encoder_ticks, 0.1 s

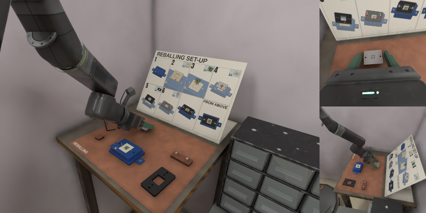R joints -48 52 76 96 -26 104, 571 442 24, 77 21 -60, 27 -96 0, 68. Torso joints 395. Base. Camera 276 -117 402, 50 75 -44, 83 -55 0
1497,2645,2917,3145,1753,3235,68,395,0,0,2048

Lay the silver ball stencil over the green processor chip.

1497,2646,2918,3141,1754,3238,68,395,0,0,2048
